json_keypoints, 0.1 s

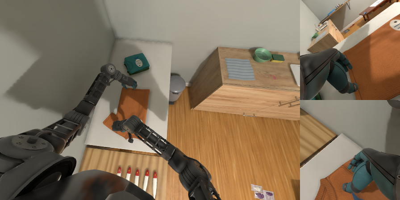R 196 238 45, 1 -1 -100, -38 93 -1, 43, tips 15 18 125, 21 76 125, 4 76 125, -13 77 122. L 488 354 46, 0 -1 -100, -38 93 -1, 43, tips 15 -18 124, 21 -76 125, 4 -76 125, -13 -77 121. Base. Camera 209 26 835, 32 17 -93, 47 -88 0
{"right": {"points": [195.4, 239.6, 164.7, 208.1, 209.0, 45.1, 184.2, 267.1, 44.2], "thumb": [14.8, 18.0, 124.6], "index": [21.1, 75.8, 125.3], "middle": [3.7, 75.9, 125.4], "ring": [-12.7, 76.6, 121.8]}, "left": {"points": [488.3, 355.2, 166.0, 475.7, 383.1, 45.8, 499.7, 324.5, 46.3], "thumb": [15.2, -17.5, 124.3], "index": [21.2, -75.8, 125.3], "middle": [4.2, -76.0, 125.1], "ring": [-13.0, -76.5, 121.5]}, "base": [0.0, 0.0, 0.000]}

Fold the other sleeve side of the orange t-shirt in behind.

{"right": {"points": [193.5, 245.0, 150.7, 206.1, 214.8, 31.0, 182.3, 272.9, 30.4], "thumb": [14.8, 17.8, 124.6], "middle": [3.7, 75.8, 125.4], "ring": [-12.7, 77.1, 121.8]}, "left": {"points": [485.8, 361.5, 152.0, 473.2, 389.8, 31.8, 497.3, 331.2, 32.2], "thumb": [15.3, -17.3, 124.3], "index": [21.2, -75.7, 125.2], "middle": [4.2, -75.7, 125.0], "ring": [-13.0, -76.6, 121.4]}}
